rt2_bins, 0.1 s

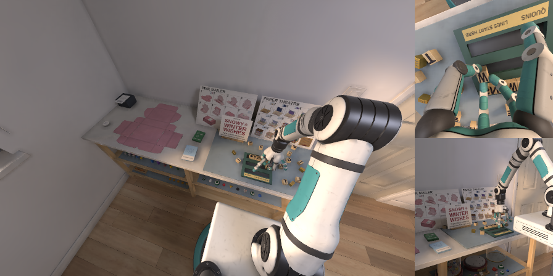R 506 -28 57, -14 -3 -99, 93 35 -14, 24, tips 0 -20 147, 95 -31 142, 10 15 146, -14 17 147, -95 -31 142. Base. Camera 15 209 828, 59 19 -78, 30 -95 0

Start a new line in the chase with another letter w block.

0 128 128 126 128 128 128 240 128 128 128 128 128 128 128 128 128 128 128 128 128 128 128 128 128 128
